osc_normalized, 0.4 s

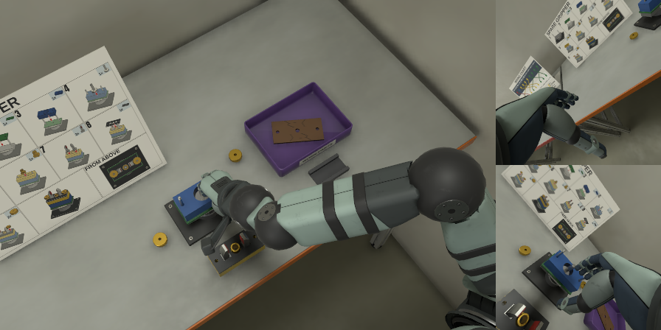R 554 -54 146, 4 3 -100, 96 -26 4, 57, tips 12 4 104, 18 74 106, 3 74 105, -11 74 103. L 438 352 172, 0 0 -100, -100 0 0, 81, tips 13 10 103, 18 -89 104, 3 -89 105, -11 -90 102. Base. Camera 242 156 1039, 32 -31 -89, -76 -65 -5

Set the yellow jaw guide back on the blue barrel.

[-0.262, 0.082, -0.223, 0.035, 0.034, 0.014, -0.44, 0.000, 0.000, 0.000, 0.000, 0.000, 0.000, 0.000, 0.000, 0.000, 0.000, 0.000, 0.000, 0.000, 0.000, 0.000, 0.000, 0.000, 0.000, -1.00, 0.000, 0.000, 0.000, 0.000, 0.000, 0.000, 0.000, 0.000, 0.000, 0.000, 0.000, 0.000, 0.000, 0.000, 0.000]
